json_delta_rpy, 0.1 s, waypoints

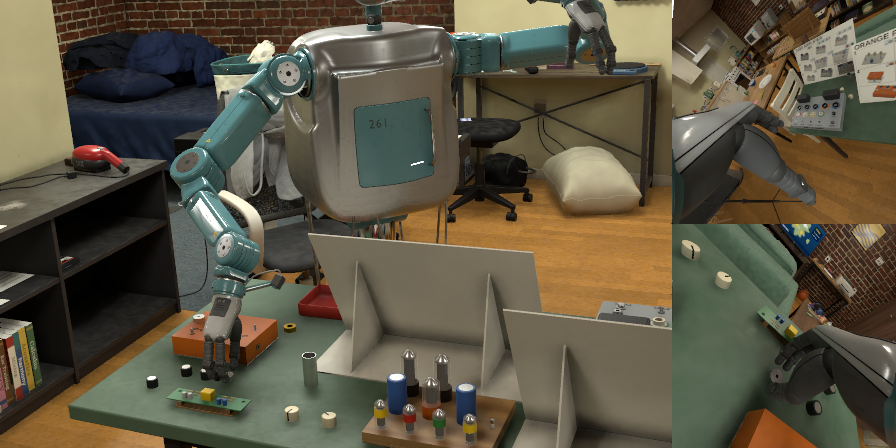R 467 -548 24, 0 0 -100, 68 -74 0, 30, tips 15 25 124, 24 69 125, 6 70 125. L 415 315 493, 0 0 -100, -100 0 0, 96, tips 15 12 123, 21 -106 124, 4 -106 125. Base. Camera 1996 -953 807, -88 37 -31, 41 91 -6

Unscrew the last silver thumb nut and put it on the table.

{"right": {"position": {"x": 0.1, "y": 0.7, "z": 8.4}, "grip": 0.34, "thumb": {"thumb_x": 0.1, "thumb_y": -1.7, "thumb_z": -0.1}, "index": {"index_x": 0.0, "index_y": 1.6, "index_z": 0.0}, "middle": {"middle_x": 0.0, "middle_y": 1.0, "middle_z": 0.0}}, "left": {"position": {"x": -0.7, "y": 0.3, "z": -0.3}}, "base": {"forward": -0.4, "left": 0.0, "turn_left": 0.0}}
